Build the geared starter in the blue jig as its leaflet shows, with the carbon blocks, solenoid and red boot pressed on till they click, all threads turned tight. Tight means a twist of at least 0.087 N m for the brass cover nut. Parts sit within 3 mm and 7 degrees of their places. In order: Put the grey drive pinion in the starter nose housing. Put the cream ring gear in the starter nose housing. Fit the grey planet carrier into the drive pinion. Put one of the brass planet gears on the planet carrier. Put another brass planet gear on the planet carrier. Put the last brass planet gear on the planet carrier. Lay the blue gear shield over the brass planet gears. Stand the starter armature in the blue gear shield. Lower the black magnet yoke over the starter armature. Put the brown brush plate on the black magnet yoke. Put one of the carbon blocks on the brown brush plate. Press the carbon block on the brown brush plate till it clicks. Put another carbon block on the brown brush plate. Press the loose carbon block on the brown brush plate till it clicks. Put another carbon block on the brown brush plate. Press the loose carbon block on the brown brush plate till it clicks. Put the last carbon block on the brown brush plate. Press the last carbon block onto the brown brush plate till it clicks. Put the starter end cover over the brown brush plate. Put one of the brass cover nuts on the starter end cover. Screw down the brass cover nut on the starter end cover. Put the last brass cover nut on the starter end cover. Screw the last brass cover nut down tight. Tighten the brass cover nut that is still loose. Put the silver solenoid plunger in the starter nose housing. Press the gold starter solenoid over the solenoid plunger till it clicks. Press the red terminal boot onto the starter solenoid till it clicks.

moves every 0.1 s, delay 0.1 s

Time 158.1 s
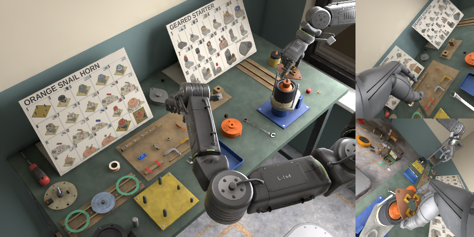C548 R601732519497600507425502434047t513500605i513583605m505538552r491536547l482536543e691679530 L503720453500600500544500410014t513479604i513442606m505463562r492466555l482467549e528683359

R501506500
R503510498
R504513497
R503513498
hold
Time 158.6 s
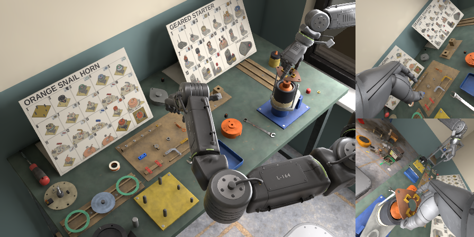C548 R601736518497600506425502434047t513500605i513583605m505538552r491536547l482536543e691681530 L503720453500600500544500410014t513479604i513442606m505463562r492466555l482467549e528683359

hold
R500501500
R501500499
hold
hold
R502500499500500501500
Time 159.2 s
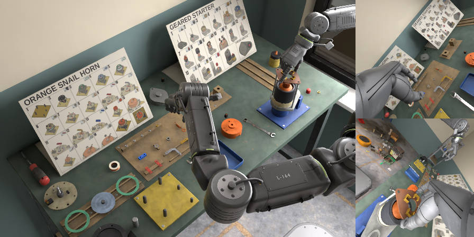C548 R601737518497600506425502434047t513500605i513583605m505538552r491536547l482536543e691682530 L503720453500600500544500410014t513479604i513442606m505463562r492466555l482467549e528683359

R502501498501500502500
hold
R502501498
R502502499500500501500
R501503499 L501499499
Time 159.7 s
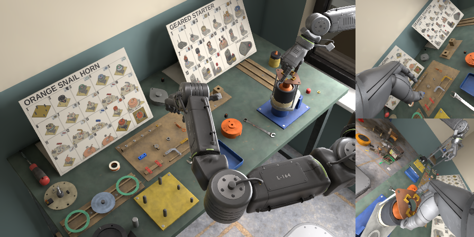C548 R601738518496600507425501434047t513500605i513583605m505538552r491536547l482536543e692682530 L503720453500600500544500410014t513479604i513442606m505463562r492466555l482467549e528683359

R501504500
R501503500
R501502500
hold
hold
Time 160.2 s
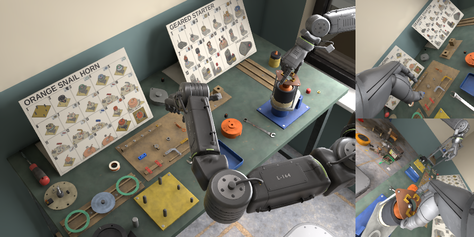C548 R601740518495600507425501434047t513500605i513583605m505538552r491536547l482536543e692683530 L503720453500600500544500410014t513479604i513442606m505463562r492466555l482467549e528683359

hold
R501507499
R501513499
R501515499
R501511499
R501506500
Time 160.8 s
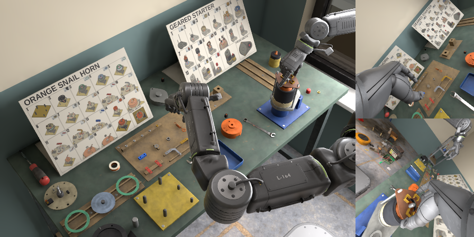C548 R601744518495600507425501434047t513500605i513583605m505538552r491536547l482536543e692685530 L503720453500600500544500410014t513479604i513442606m505463562r492466555l482467549e528683359

hold
hold
hold
hold
R501506499
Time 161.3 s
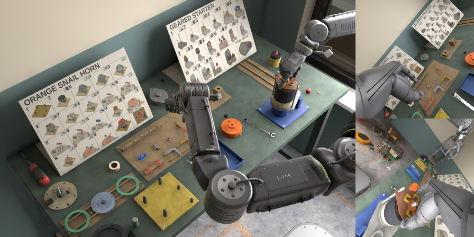C548 R601745518495600507425501434047t513500605i513583605m505538552r491536547l482536543e692685530 L503720453500600500544500410014t513479604i513442606m505463562r492466555l482467549e528683359

R502511499501500501500
R502510499i500481502
hold
R501501499
hold
